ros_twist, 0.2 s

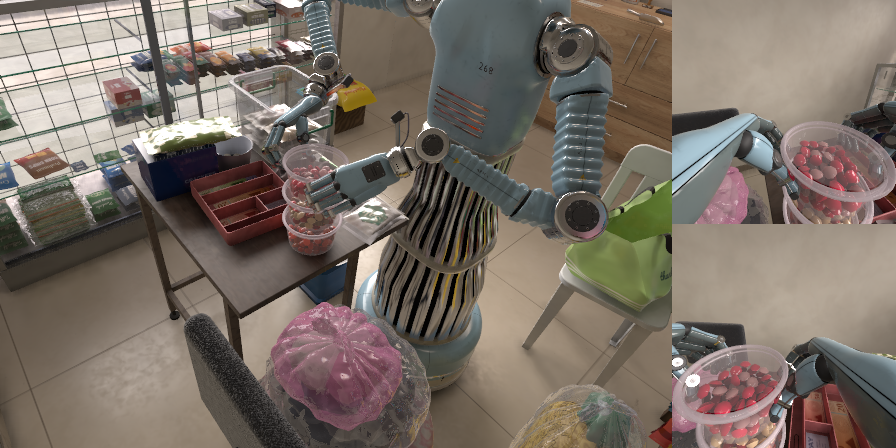R 442 -179 207, 5 60 -80, 99 -12 -2, 52, tips 15 51 128, 25 121 127, 6 119 127, -11 115 122, -27 117 106. L 459 -45 208, -9 -60 -79, -99 12 2, 55, tips 15 -50 128, 25 -121 128, 6 -121 128, -11 -116 123, -28 -119 108. Camera 976 530 797, -52 -54 -66, -76 64 7

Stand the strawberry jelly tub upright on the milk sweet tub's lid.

right_twist: {linear: {x: -0.008, y: -0.065, z: 0.020}, angular: {x: 0.00, y: 0.00, z: 0.00}}
right_gripper: {position: 0.058}
right_thumb: {thumb_x: -0.005, thumb_y: -0.018, thumb_z: 0.001}
right_index: {index_x: 0.001, index_y: 0.024, index_z: 0.001}
right_middle: {middle_x: 0.000, middle_y: 0.019, middle_z: 0.000}
right_ring: {ring_x: 0.000, ring_y: 0.021, ring_z: 0.000}
right_little: {little_x: 0.000, little_y: 0.021, little_z: 0.000}
left_twist: {linear: {x: 0.006, y: 0.060, z: 0.021}, angular: {x: 0.00, y: 0.00, z: 0.00}}
left_gripper: {position: 0.099}
left_thumb: {thumb_x: 0.000, thumb_y: 0.095, thumb_z: -0.008}
left_index: {index_x: -0.004, index_y: -0.115, index_z: -0.006}
left_middle: {middle_x: 0.000, middle_y: -0.095, middle_z: -0.006}
left_ring: {ring_x: 0.000, ring_y: -0.143, ring_z: -0.006}
left_little: {little_x: 0.000, little_y: -0.146, little_z: -0.032}
